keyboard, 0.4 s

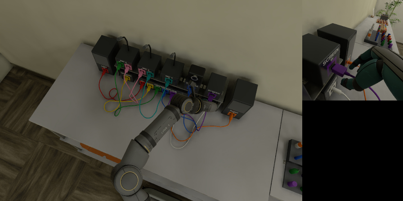R 242 855 386, 21 82 53, 93 0 -38, 15, tips 13 20 104, 13 59 106, 5 36 62. Base. Camera 1000, -1 91 42, 100 1 0

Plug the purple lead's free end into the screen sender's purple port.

> x10 thumb 0 6 0 index 0 -10 0
